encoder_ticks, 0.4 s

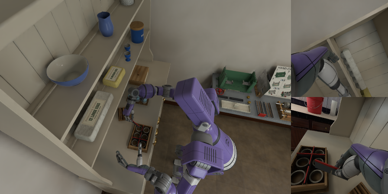R joints 87 30 -46 82 91 -79 -20, 544 -51 102, -24 20 -95, 44 89 8, 0, tips 15 40 124, 23 53 126, 7 53 126, -10 43 56. L joints 41 43 35 141 68 -68 109, 439 258 394, 54 -84 11, -84 -53 12, 96, tips 15 12 123, 21 -106 124, 4 -106 125, -13 -107 122. Torso joints 425. Base. Camera 294 497 1197, 14 -58 -80, -97 -24 0
3035,2390,1521,2975,3084,1147,1824,0,15,40,124,23,53,126,7,53,126,-10,43,56,2518,2538,2449,3653,2822,1275,3287,96,15,12,123,21,-106,124,4,-106,125,-13,-107,122,425,0,0,2048

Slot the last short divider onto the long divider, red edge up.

3040,2346,1499,3020,3130,1070,1744,0,17,57,118,21,45,122,6,44,121,-10,42,57,2518,2538,2449,3653,2822,1275,3287,96,15,12,123,21,-106,124,4,-106,125,-13,-107,122,425,0,0,2048
